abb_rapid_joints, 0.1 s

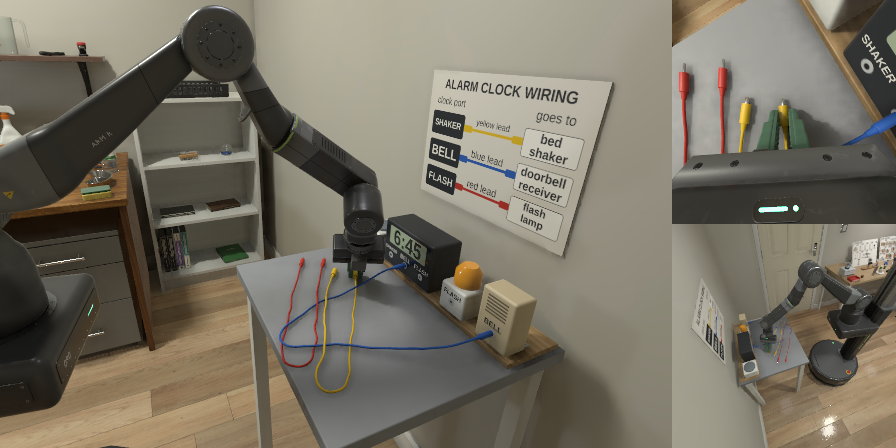R joints -7 66 60 36 48 -89, 706 127 17, 13 45 -88, 96 -28 -1, 11. Torso joints 478. Base. Camera 427 -626 489, 27 88 -40, 96 -28 2
MoveAbsJ [-7.3,66.2,59.6,35.6,48.2,-89.1], vmax, fine, tool0;
g_MoveTo 10.9;
Set_torso [478.0];
Set_base [0.0,0.0,0.0];

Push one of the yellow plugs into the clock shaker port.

MoveAbsJ [-7.4,65.7,59.9,35.4,48.5,-88.9], vmax, fine, tool0;
g_MoveTo 0.0;
Set_base [-0.1,0.0,0.0];
